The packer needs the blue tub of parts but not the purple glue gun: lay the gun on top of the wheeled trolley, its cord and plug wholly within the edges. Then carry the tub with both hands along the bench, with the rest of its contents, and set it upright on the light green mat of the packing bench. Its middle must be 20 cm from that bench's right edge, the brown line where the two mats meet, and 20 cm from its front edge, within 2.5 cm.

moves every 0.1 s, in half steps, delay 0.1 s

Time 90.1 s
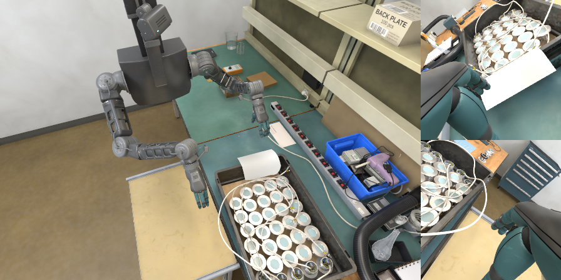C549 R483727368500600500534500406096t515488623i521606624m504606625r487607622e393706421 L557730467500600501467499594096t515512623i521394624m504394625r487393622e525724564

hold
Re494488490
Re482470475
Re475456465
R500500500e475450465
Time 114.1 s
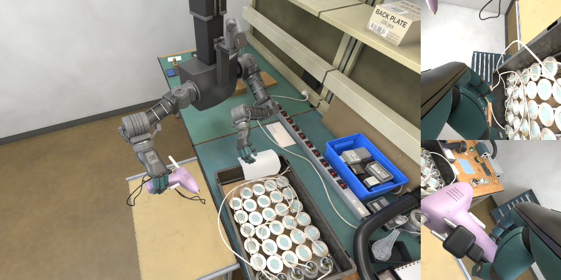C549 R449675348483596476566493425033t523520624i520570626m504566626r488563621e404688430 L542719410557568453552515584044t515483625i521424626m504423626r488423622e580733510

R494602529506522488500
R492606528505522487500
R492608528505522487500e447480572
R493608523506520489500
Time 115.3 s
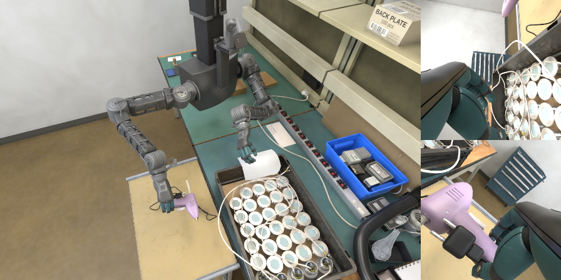C549 R446741361493599487537491407033t523520624i520570626m504566626r488563621e382681458 L542719409557568453552515584044t515483625i521424626m504423626r488423622e580733510

R494602499501502498500
R495594497
R495582497
R495572497
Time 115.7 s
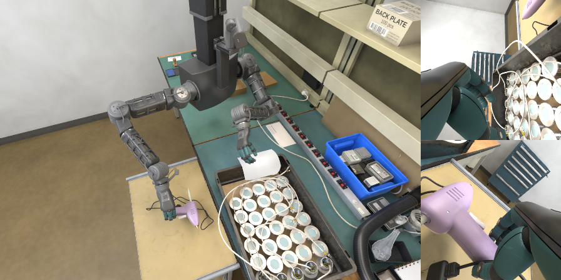C549 R444764360494599488535491407033t523520624i520570626m504566626r488563621e384684453 L542719409557568453552515584044t515483625i521424626m504423626r488423622e580733510

R496560498
R496550498
R498538499
R498526499
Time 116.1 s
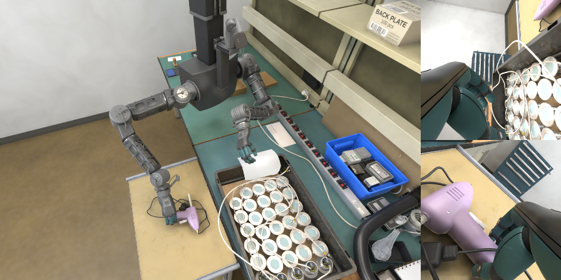C549 R443774360494599488536491407033t523520624i520570626m504566626r488563621e385686450 L542719409557568453552515584044t515483625i521424626m504423626r488423622e580733510

R498516499
hold
hold
hold
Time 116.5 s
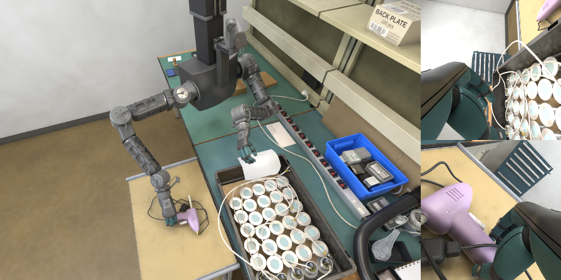C549 R443775360494599488536491407033t523520624i520570626m504566625r488562621e386687449 L542719409557568453552515584044t515483625i521424626m504423626r488423622e580733510

R498510504500500500500t499534490i500480495m500490497r500497499
Rt499500500i500499500m500499500r500499500
Rt500498500i500502500m500502500r500502500
Rt500497500i500504500m500504500r500504500
Rt498493499i500509499m500511499r500514500
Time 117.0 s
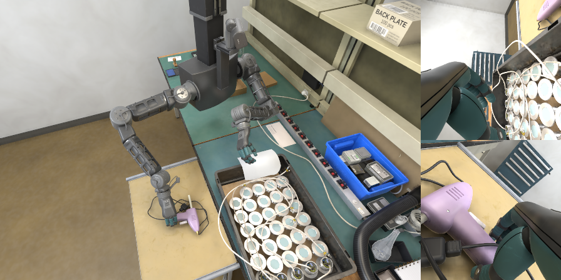C549 R443776360494599488536490407037t523517624i520572626m504567626r488563621e386687449 L542719409557568453552515584044t515483625i521424626m504423626r488423622e580733510

Rt495488499i500516498m500517499r500515500
R499506502t492488499i501509499m500512499r500515500
Rt491491500i501503500m500505500
Rt492495500i501497500
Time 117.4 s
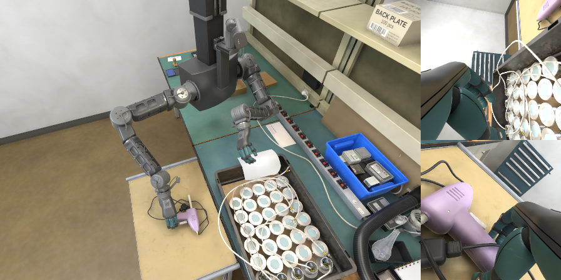C549 R444776360494599488535491407059t518509623i521585625m504583625r488580621e386687449 L542719409557568453552515584044t515483625i521424626m504423626r488423622e580733510

Ri500498500
Rt495499500
Rt497500501
R498496504t498501501 L501500498
R499480506t499502501e492500512 L503500495e508490497
